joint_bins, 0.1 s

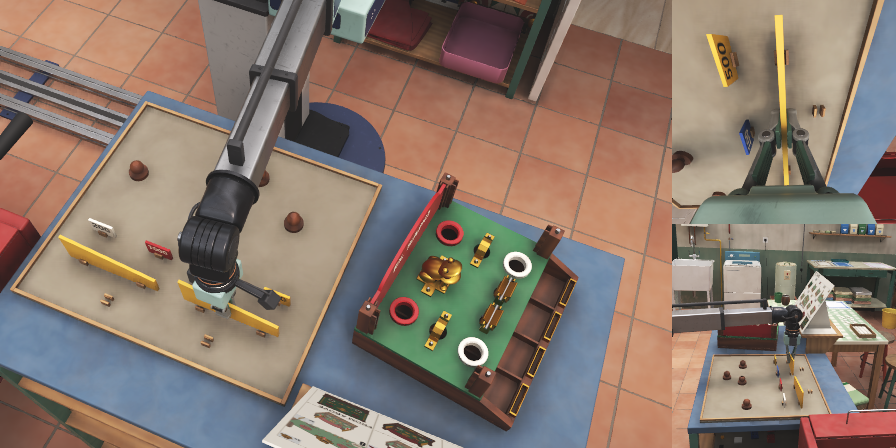R joints 83 92 187 187 0 -92 -82, 157 -826 59, 0 0 -100, -1 -100 0, 5. Torso joints 628. Base. Camera 468 -1203 1147, -16 48 -86, 93 37 4

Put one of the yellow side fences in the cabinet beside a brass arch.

126 134 129 129 128 122 130 0 128 128 128 128
